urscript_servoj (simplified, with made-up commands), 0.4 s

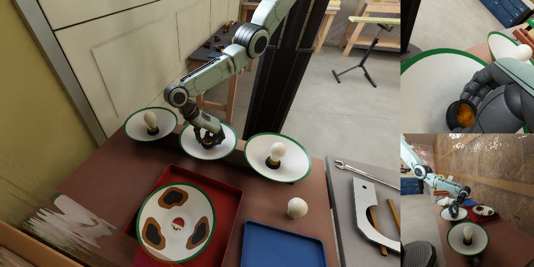R joints 39 35 41 19 -105 -146, 484 -263 894, 1 -3 -100, -30 95 -3, 45, tips 19 24 148, 31 88 150, 8 89 150, -14 52 67. Torso joints 843. Base. Camera 1023 -114 1460, -69 -23 -69, -32 95 -1
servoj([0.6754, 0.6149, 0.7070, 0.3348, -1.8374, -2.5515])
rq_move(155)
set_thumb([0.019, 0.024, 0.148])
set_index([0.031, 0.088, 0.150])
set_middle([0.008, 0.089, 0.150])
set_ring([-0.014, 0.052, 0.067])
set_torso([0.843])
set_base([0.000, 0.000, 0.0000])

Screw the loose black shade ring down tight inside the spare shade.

servoj([0.6833, 0.6780, 0.5492, 0.3412, -1.7755, -2.5873])
rq_move(188)
set_thumb([0.021, 0.051, 0.142])
set_index([0.029, 0.074, 0.147])
set_middle([0.008, 0.074, 0.146])
